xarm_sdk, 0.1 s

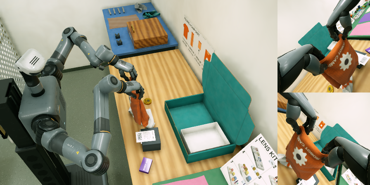R 533 -65 357, 18 6 -98, 92 33 19, 3, tips 12 42 121, 25 59 124, 6 63 125, -13 55 121. L 529 69 354, 17 -9 -98, -88 43 -19, 2, tips 18 -42 121, 25 -61 125, 6 -61 125, -13 -55 121. Base. Camera 403 -938 1214, 12 72 -69, 97 -23 -6
right.set_servo_cartesian([533.4, -64.6, 356.6, 168.9, 0.3, 109.5])
right.set_gripper_position(26)
right.move_thumb(12.0, 41.9, 121.1)
right.move_index(24.6, 59.4, 124.3)
right.move_middle(5.6, 63.3, 125.2)
right.move_ring(-13.3, 54.7, 121.1)
left.set_servo_cartesian([529.1, 69.1, 354.2, -168.8, -0.5, -116.3])
left.set_gripper_position(21)
left.move_thumb(18.3, -42.4, 120.9)
left.move_index(24.8, -61.2, 124.7)
left.move_middle(5.6, -61.4, 125.0)
left.move_ring(-13.3, -55.0, 121.5)
base.move(0.0, 0.0, 0.0)

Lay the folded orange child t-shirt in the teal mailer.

right.set_servo_cartesian([533.8, -64.3, 357.1, 168.9, 0.4, 109.4])
right.set_gripper_position(0)
right.move_thumb(20.4, 65.1, 110.1)
right.move_index(23.4, 43.8, 117.7)
right.move_middle(5.6, 52.3, 120.6)
right.move_ring(-13.4, 54.3, 121.0)
left.set_servo_cartesian([529.4, 69.5, 354.1, -168.8, -0.6, -116.4])
left.set_gripper_position(0)
left.move_thumb(20.1, -63.8, 110.5)
left.move_index(23.8, -43.4, 117.7)
left.move_middle(5.6, -51.1, 120.7)
left.move_ring(-13.4, -55.2, 121.4)
base.move(17.0, -0.2, -1.4)
